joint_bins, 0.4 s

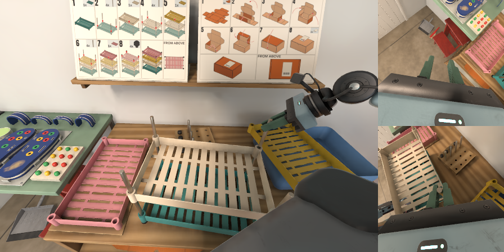R joints 76 110 -60 124 -58 44 -35, 388 -428 313, 51 44 -74, 64 -77 -1, 11. L joints 58 126 -46 134 -91 35 33, 368 494 334, 61 4 -79, 8 -100 0, 35. Torso joints 455. Base. Head -27 40. Camera 160 -38 630, 68 -35 -64, -45 -89 0

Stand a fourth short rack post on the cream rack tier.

127 128 126 129 127 126 128 0 128 128 128 128 128 128 128 81 128 128 128 128 128 128
